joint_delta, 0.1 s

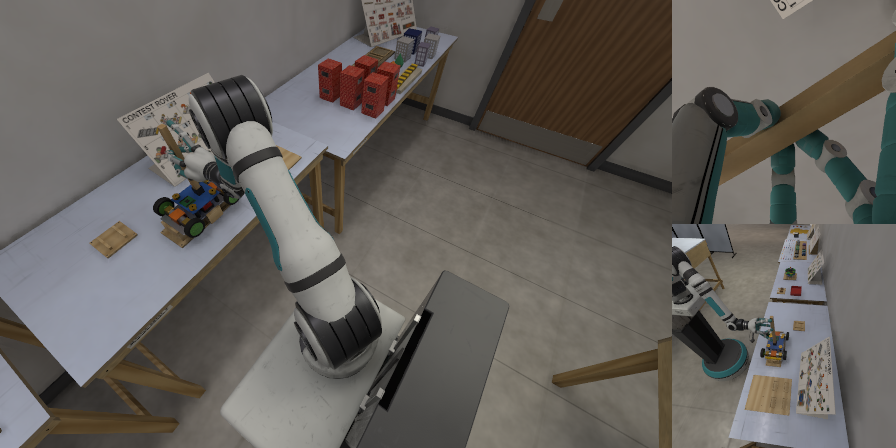R joints 22 47 105 -27 -63 -78, 786 -188 1138, 100 3 -2, -3 100 -1, 17, tips 0 -18 146, 100 -33 140, 10 12 147, -10 12 147, -90 -29 145. Torso joints 799. Base. Camera -16 125 1735, 32 -49 -81, -83 -55 0

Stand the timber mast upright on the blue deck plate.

R500504498500498499485t500518488i500500500m501488495r497487495l500500500 B500500500
